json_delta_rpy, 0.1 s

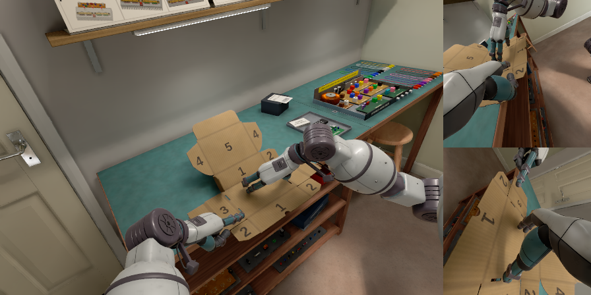R 633 58 830, 51 -19 -84, 32 95 -2, 119, tips 22 -14 152, 30 129 153, 6 130 155. L 544 344 810, 2 -8 -100, -30 95 -8, 0, tips 38 -102 108, 38 -178 119, 8 -50 80. Base. Camera 159 499 1431, 72 -42 -56, -57 -82 -11

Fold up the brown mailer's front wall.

{"right": {"position": {"x": 4.1, "y": 0.6, "z": -0.1}, "rotation": {"roll": 0.8, "pitch": 2.9, "yaw": 1.3}}, "left": {"position": {"x": -13.1, "y": -10.7, "z": -4.4}, "rotation": {"roll": -1.7, "pitch": -0.6, "yaw": 1.8}}}
